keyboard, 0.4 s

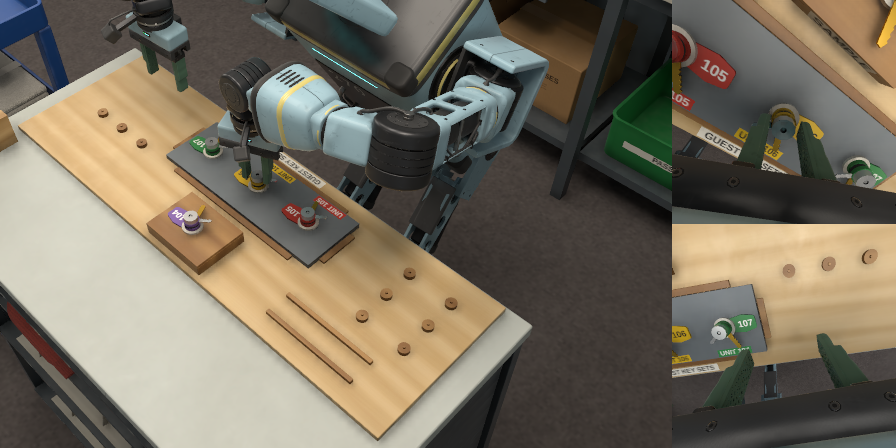R -318 944 1170, 0 100 0, -77 0 64, 70. L -146 1036 1003, -1 100 1, -94 -1 34, 31. Base. Camera 1097, 0 76 65, 100 0 0

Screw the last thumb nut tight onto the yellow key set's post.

L> q31
